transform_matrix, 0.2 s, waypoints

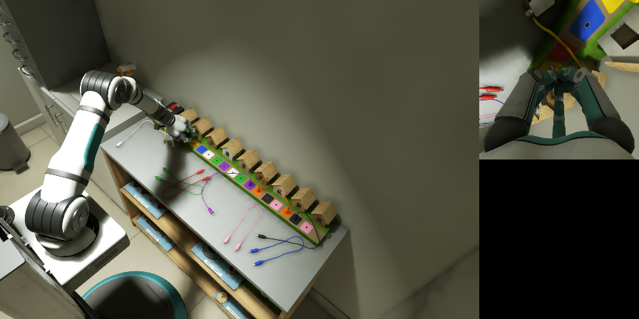R 709 243 75, 50 -18 -84, 79 -29 54, 11, tips 0 -14 147, 13 -4 146, 8 11 146, -8 11 147, -13 -4 146. Base. Camera 17 -603 1203, 51 39 -77, 66 -75 6
matrix: 0.342 0.792 0.505 0.709 0.940 -0.289 -0.184 0.243 0.000 0.537 -0.843 0.075; gripper: 0.011; thumb: 0.000 -0.014 0.147; index: 0.013 -0.004 0.146; middle: 0.008 0.011 0.146; ring: -0.008 0.011 0.147; little: -0.013 -0.004 0.146
base: 0.000 0.000 0.000

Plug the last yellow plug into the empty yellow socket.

matrix: 0.354 0.783 0.512 0.712 0.935 -0.316 -0.163 0.234 0.035 0.536 -0.843 0.073; gripper: 0.000; index: 0.012 -0.004 0.147; middle: 0.003 0.010 0.144; ring: -0.004 0.010 0.146; little: -0.012 -0.004 0.147
